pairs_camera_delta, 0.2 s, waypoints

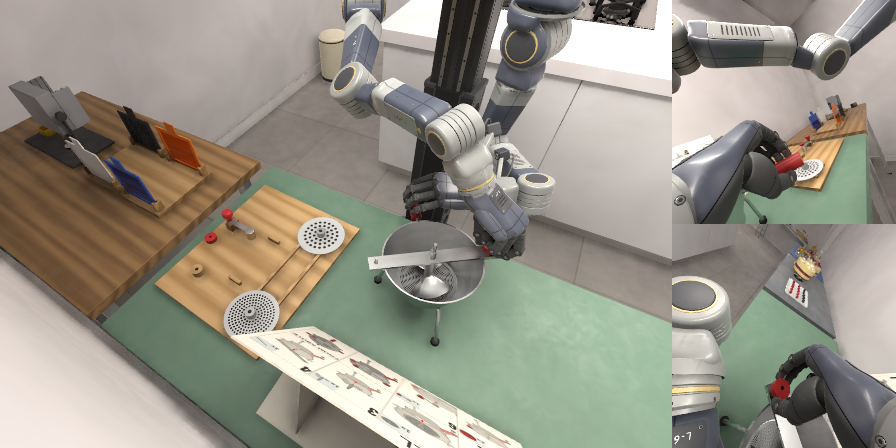R 289 38 652, 6 65 76, 75 47 -46, 23, tips 14 28 124, 24 65 126, 7 66 125, -10 40 65, -21 39 59. L 174 -58 784, -67 26 70, 74 35 58, 18, tips 16 -31 124, 21 -64 125, 4 -64 125, -12 -63 122, -28 -61 109. Base. Camera 710, -5 -65 -76

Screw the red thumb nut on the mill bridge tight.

R: position x=+0 y=+0 z=-1 rotation rx=+1.1 ry=+11.7 rz=+13.7 grip=-15 thumb thumb_x=+2 thumb_y=+14 thumb_z=-4 index index_x=-1 index_y=-6 index_z=-2 middle middle_x=-1 middle_y=-6 middle_z=-2 ring ring_x=+0 ring_y=+0 ring_z=-3 little little_x=+1 little_y=+0 little_z=-2 | L: position x=-1 y=+0 z=+1 rotation rx=-0.1 ry=-0.2 rz=-0.4 grip=-15 thumb thumb_x=+1 thumb_y=-11 thumb_z=-3 index index_x=+0 index_y=+6 index_z=-2 middle middle_x=+0 middle_y=+2 middle_z=+0 ring ring_x=+0 ring_y=+2 ring_z=-1 little little_x=-1 little_y=+1 little_z=+0 | base forward=+0 left=+1 turn_left=+0.0
